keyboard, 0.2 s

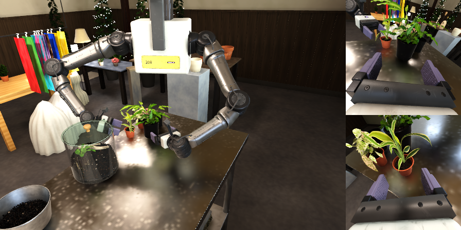R -320 654 1099, 92 38 5, 6 0 -100, 78. L -69 611 967, -54 9 84, 84 0 54, 94. Base. Camera 711, -1 47 88, 100 2 0

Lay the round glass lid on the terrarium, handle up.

R> d3 f2
